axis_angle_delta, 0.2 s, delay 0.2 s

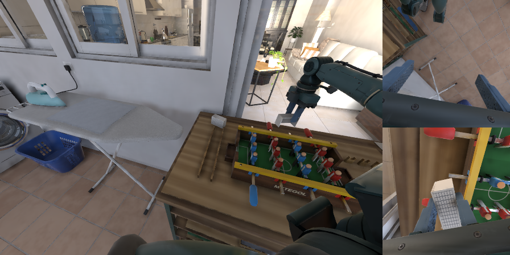R 415 -627 150, 0 0 -100, -94 34 0, 33. L 266 231 394, 0 0 -100, 0 100 0, 110. Base. Head -22 38. Camera 109 -32 484, 73 -30 -61, -37 -93 0

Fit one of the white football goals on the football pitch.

right position: 0.5 6.2 0.6; rotation: 0.01 -0.01 1.00 16.4; gripper: 3.0
left position: 0.0 0.0 0.0
base: 0.0 0.0 0.0
head: 0.1 0.0
